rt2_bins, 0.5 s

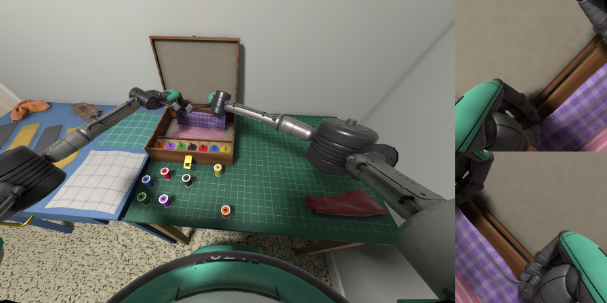R 679 56 114, 32 0 -95, 93 18 32, 0, tips 15 34 124, 21 48 125, 4 46 124, -13 47 122, -28 49 109. L 700 223 110, 31 -3 -95, -90 31 -31, 0, tips 15 -42 122, 21 -56 124, 4 -56 125, -12 -53 122, -28 -55 110. Base. Head 0 48. Camera 108 0 549, 61 0 -79, 0 -100 0

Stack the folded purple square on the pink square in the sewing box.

0 113 129 113 129 143 128 255 128 128 128 128 128 128 128 128 128 128 128 128 128 128 128 114 129 114 128 142 128 255 128 128 128 128 128 128 128 128 128 128 128 128 128 128 128 128 128 128 128 128
